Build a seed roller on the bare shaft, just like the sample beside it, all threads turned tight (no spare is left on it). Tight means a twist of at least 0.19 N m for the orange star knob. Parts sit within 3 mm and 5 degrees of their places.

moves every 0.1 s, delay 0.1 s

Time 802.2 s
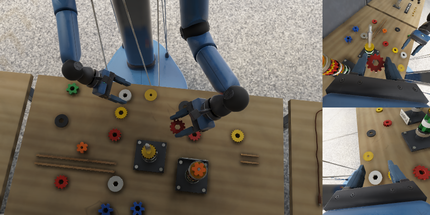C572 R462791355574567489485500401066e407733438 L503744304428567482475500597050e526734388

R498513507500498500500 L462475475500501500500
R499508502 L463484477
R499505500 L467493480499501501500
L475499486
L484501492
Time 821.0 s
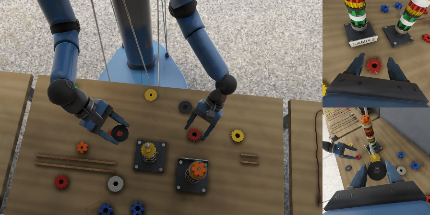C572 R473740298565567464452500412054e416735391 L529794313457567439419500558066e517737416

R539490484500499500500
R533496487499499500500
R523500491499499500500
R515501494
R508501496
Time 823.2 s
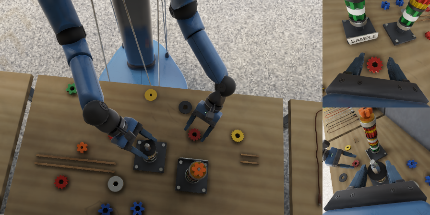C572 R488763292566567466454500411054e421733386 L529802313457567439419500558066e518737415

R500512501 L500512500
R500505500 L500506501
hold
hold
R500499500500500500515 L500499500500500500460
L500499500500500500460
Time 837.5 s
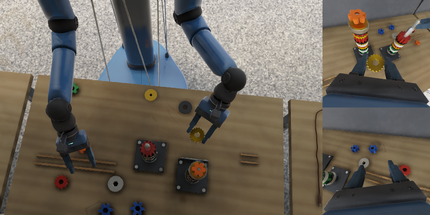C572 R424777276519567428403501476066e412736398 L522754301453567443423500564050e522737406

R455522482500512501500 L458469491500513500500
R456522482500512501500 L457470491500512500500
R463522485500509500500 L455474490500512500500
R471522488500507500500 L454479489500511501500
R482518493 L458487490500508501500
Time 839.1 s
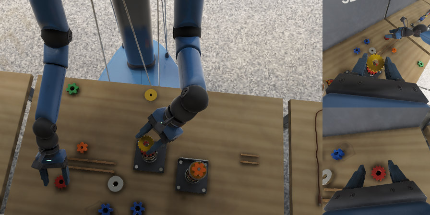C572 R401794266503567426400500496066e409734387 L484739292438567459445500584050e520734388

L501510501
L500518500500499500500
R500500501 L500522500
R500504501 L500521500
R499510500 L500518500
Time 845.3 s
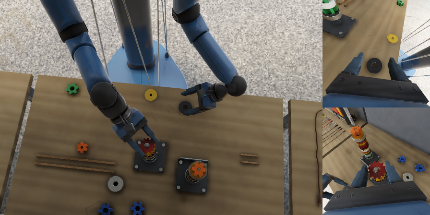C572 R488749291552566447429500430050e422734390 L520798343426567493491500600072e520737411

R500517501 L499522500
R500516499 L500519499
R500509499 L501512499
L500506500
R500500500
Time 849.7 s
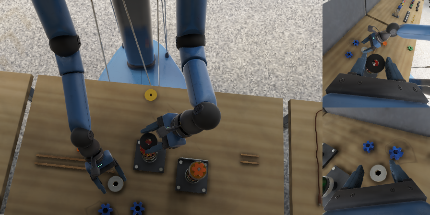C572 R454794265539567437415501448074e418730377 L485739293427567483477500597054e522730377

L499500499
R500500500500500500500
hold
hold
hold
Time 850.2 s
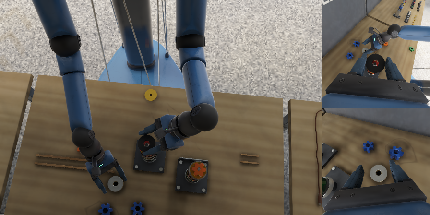C572 R454794265538567436414500449074e418730377 L484739293428567482477500597054e522730377

L500504501
L500510501500501500500
R500504500 L500517501
R500510500 L500522500
R500517500 L500521500
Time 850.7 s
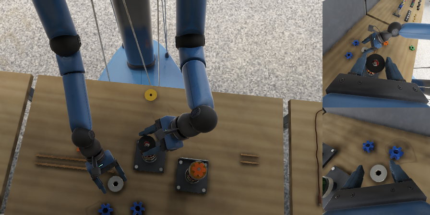C572 R454796265538567436414500449074e418730376 L484746293427567483478500597054e522731379

R500521500 L500518500
R499518500 L500513500
R499513501 L500509501
L500504501
R500501501
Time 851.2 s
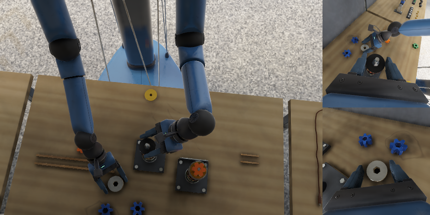C572 R454805265538567436414500449074e419728372 L484752293428567483477500597054e522731381

R500500500
R500500500500500500460 L500500501500500500515
R500499500500500500460
R500499501500500500460
R500500501500500500460
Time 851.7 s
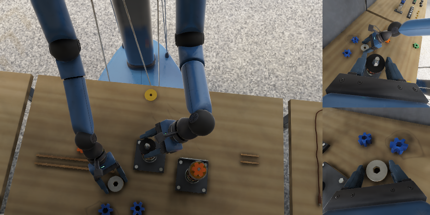C572 R454805265538567436414500449057e419728372 L484753293428567483477501597055e522731381

R500500500500500500490
R500500500500500500490
R500500500500500500490
hold
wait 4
R500494500 L504496501
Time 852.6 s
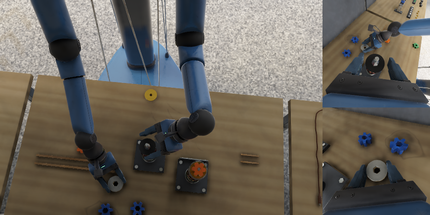C572 R454805265538567436414500449057e419728372 L484753293428567483477500597069e522731381

R501488500 L509492503
R502477502499498500500 L516487508500499500500
R504466504499496500500 L521486517501497500500
R507457508500491500500 L517495530500494500500
R512452512500486500500 L509509542500491500497
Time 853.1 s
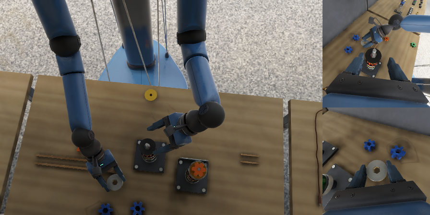C572 R456790266542567439418500443057e417731379 L492748301429567479472500596069e523734388

R514452515500484500500 L502518546500488500500
R515455516500483499500 L497522545500487500500
R515457515500482499500 L495524544500486500500
R515459514500482500500 L495526542500485500500
R515460514500481500500 L495528541500484500500
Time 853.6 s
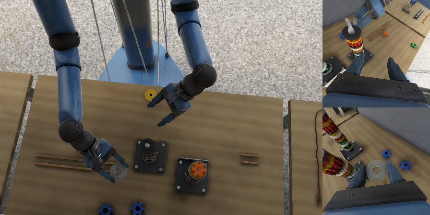C572 R464764275561567457443500418057e417732380 L491762328438567460446500584066e518736425

R515460515500481499500 L494529540500484500500
R516460516500482499500 L493531539500485501500
R518460517500482500500 L492533537500485501500
R524462519500482500500 L492535534500485500500
R529465520500483500500 L492537532500487499500
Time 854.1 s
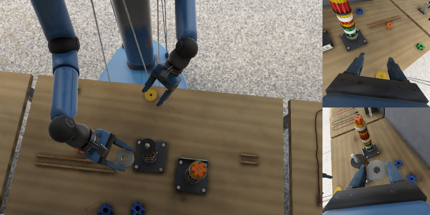C572 R473744284571567478470500405057e419728372 L487778346450567445426500567066e523725457

R531477519500486500500 L494535526500489500500
R531489518501489499500 L496530519500492500500
R524497513501493499500 L497522511500495500500
R515500508500497500500 L498516505
R508501504 L498510501500499500500
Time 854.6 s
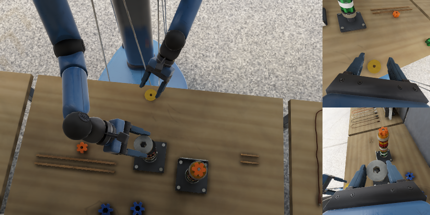C572 R487738292573567491487500401057e423727370 L485793356458567439418500557066e541722458

R503500502 L499505500
R501500501
hold
R501500501500499500500
hold
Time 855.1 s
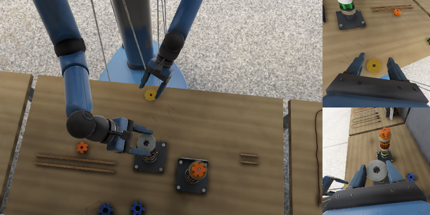C572 R488739293574567491488500401057e424727370 L485794356458567439418500557066e541722457

hold
R499499500
hold
L500500500
R500502500 L500502500
R500505499 L500505500500502500500
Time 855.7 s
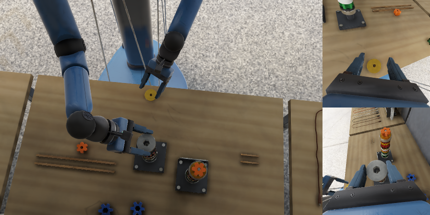C572 R488739293574567491488500401057e424727370 L485795356458567439418500557066e541722457

R500511500 L500508501500504500500
R500518500 L499511501500506500500
R499520500 L498514500500508500500
R499518500 L499516499500508500500
R500513500 L499515500499505500500
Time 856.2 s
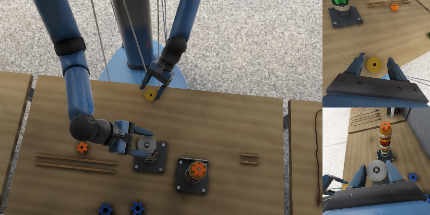C572 R488748293574567491488500401057e423728372 L485802356451567444425500566066e531725456

R500510500 L500511500
R500506500 L501507500500501500500
R500502500 L500503500
R500500500500499500500
hold
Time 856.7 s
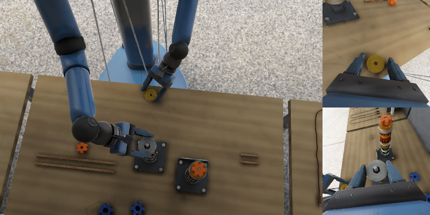C572 R488751293574567491488500401057e423728373 L485805356450567445426500568066e529726455

R500499500500500500515 L500500500500500500460
L500500500500500500460
L500500500500500500460
hold
L500500500500500500460
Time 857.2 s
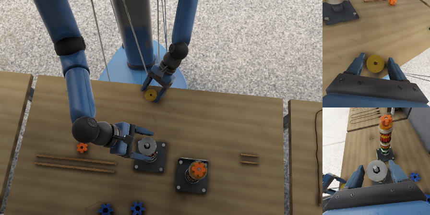C572 R488751293574567492489500401072e423728373 L485805356450567445426500568050e529726455

L500500500500500500460
L500500499500500500490
L500500499500500500490
L500500500500500500490
hold
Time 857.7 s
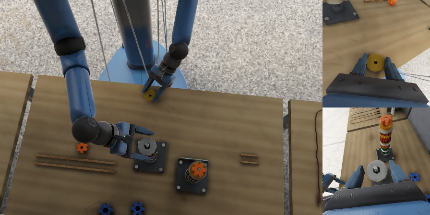C572 R488751293574567492489500401072e423728373 L485805356450567445426500568049e529726455

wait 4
R496497500 L500495500
R490492501499499500500 L500489500
R481488503496497501500 L500479497
R473487504492493503500 L500469494
R468495504484484507500 L500462486
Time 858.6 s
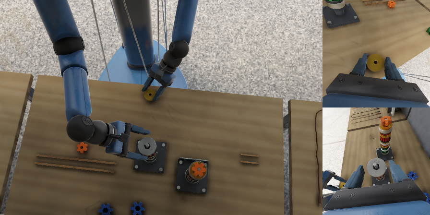C572 R482747294573568491492496400072e420729374 L485798355450567445426500568049e529724458

R466506503476476511488 L501458477500501500500
R469513503473471512500 L502459471
R473516503473470512500 L502461469500501500500
R475517502474469513500 L502461468
R477517502476468513500 L503462468500501500500
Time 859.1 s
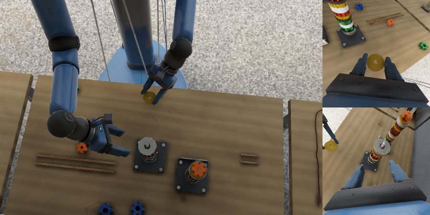C572 R464753295561579490549453426060e417730377 L486774339449567446427500569049e523729450

R478517503477467513500 L502462468499502500500
R479517503478466513500 L502462468
R480516503479465513500 L502462468500501500500
R480516502480464513500 L502462467500501500500
R480516502482464512500 L502463466500502500500
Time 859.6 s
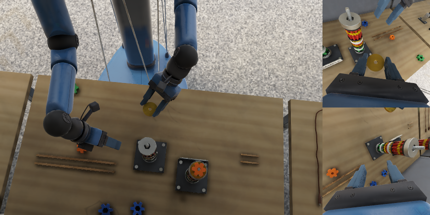C572 R452762297546588491588453495060e416731379 L487753321448567447429500570049e520736429

R480516502484463512500 L501466464
R480516503485462513500 L499470461500501500500
R480516503486462512500 L497476460
R480516503488461511500 L496485462
R480516503489461512500 L495494467
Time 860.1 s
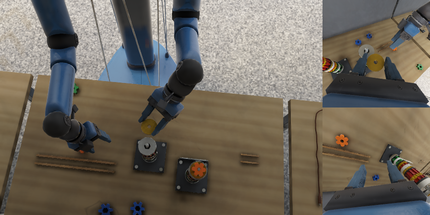C572 R442770298532594493577478560060e415732380 L486739302446567448431500572049e519736401

R480515503490461512500 L496499477
R480516503491460511500 L497500486
R479517503493459510500 L498500492499501500500
R478518504495459510500 L499500496
R477519503496459510500 L500500499500500500500
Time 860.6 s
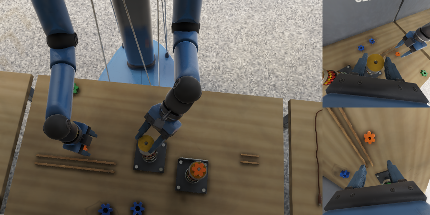C572 R431780300516599496514501599060e414732381 L485739292446567449431500573049e519735393

R477521503497460510500 L500500500
R479521503499464509500
R482521503500469507500
R489517502500478505500
R495513502500488503500
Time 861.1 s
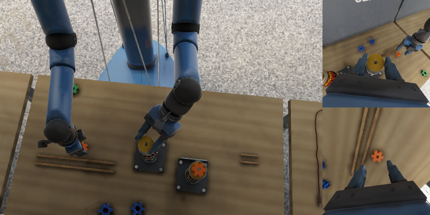C572 R420791301502600500449501586060e414732381 L485739292446567449431500572049e519735393

R498509501500495501500
R500505500
R500502499
R500500500
hold
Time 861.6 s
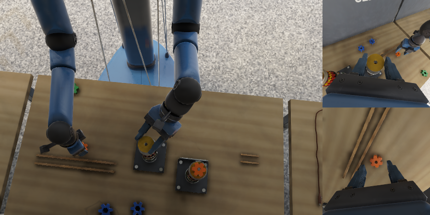C572 R419795301500600500443500582060e414732381 L485739292446567449431500572049e519735393

hold
L500502501
L501504501
L501505501
R500501500 L501505502
R500504500 L501506501
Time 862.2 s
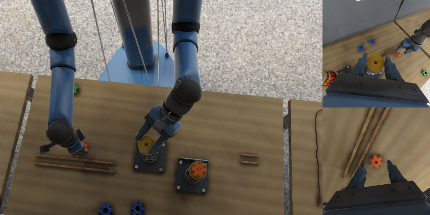C572 R419795301500600500443500582060e414732381 L485741292446567449431500572049e519735395

R500509500 L501507500
R500517500500501500500 L500509500
R500522500 L500511500
R500519500 L500510500
R501512500 L500508501
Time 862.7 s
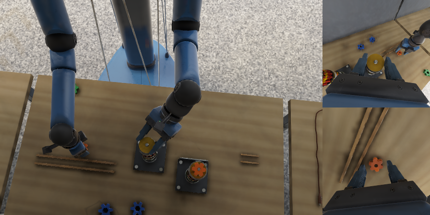C572 R419804301500600500444500583060e414732380 L485746292446567449431500572049e519736397

R501505500 L500504501
R500501500
hold
R500500501500500500460 L500500500500500500520
R500500501500500500460
R500500500500500500460
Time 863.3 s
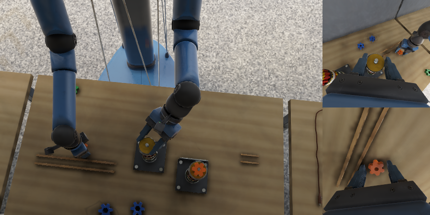C572 R419806301500600500444500583059e414732380 L485748292446567449431500572049e519736397

hold
R500499500500500500460
R500499501500500500490
R500500501500500500490
R500500500500500500490
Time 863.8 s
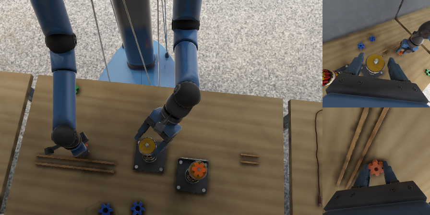C572 R419806302500600500444500583039e414732380 L485748292446567448431500572069e519736397

hold
hold
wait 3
R500497500 L500497501
R500490500e500491500 L500491501e500491500
R500483501e500482500 L500483500e500482500
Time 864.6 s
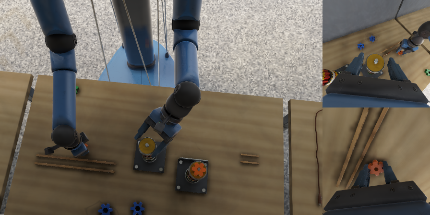C572 R419804301500600500444500583039e414730380 L485746292446567449431500572069e519735397

R500478500e500478500 L500477500e500478499
R500477501e500480500 L500477501e500479499
R500480500e500480500 L500480500e500480500
R500488500e500484499 L500488500e500484501
L500496500
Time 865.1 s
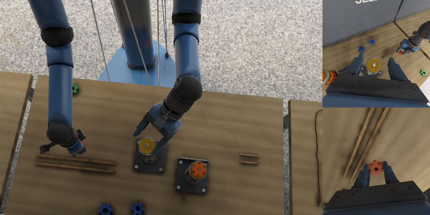C572 R419794301500600500444500583039e414719380 L485735292446567448431500572069e519724397

R500499500
hold
hold
hold
R500494501 L502496503
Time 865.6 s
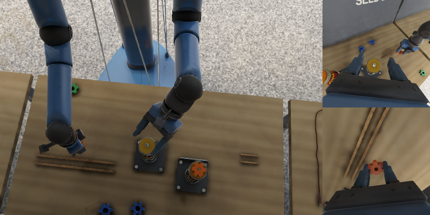C572 R419793301500600500444500583039e414719380 L485735292446567449431500572069e519723397

R501487500 L505492506
R504476498 L510488511
R510468496500499500500 L515485517
R521464491500496500500 L516490528499499501500
R531464486500495500500 L515498537499499502500
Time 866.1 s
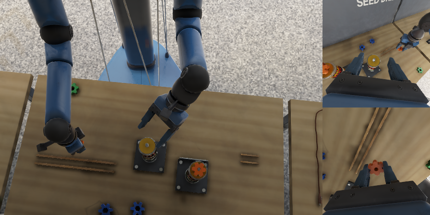C572 R424780299500600499442501581039e415719379 L491730301446566448430500572069e520724404

R536467484501495500500 L512507540498499503500
R539469483501494500500 L509513539498498502500
R540469485500493500500 L505514533498498502500
R540469488500493500500 L503512526
R540468492500493500500 L502509518499500501500
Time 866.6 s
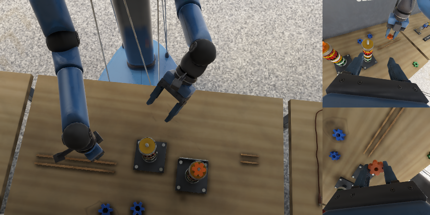C572 R445762291500600500433500574039e424713367 L495735320445562444429500570069e517723428

R540467497500493500500 L502505511
R540467503500493500500 L501503506
R539467507500493500500 L500502504
R541469509500493499500 L500501502
R542474508501494499500
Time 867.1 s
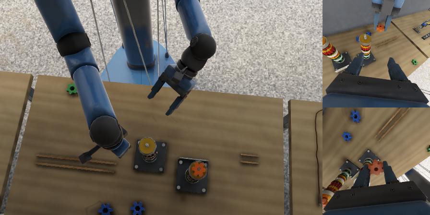C572 R470742293500600500422500563039e435707362 L496737323445562444429500570069e516722432

R541484504501495500500
R537493501500497500500
R527499499500498500500
R517501498
R510501499
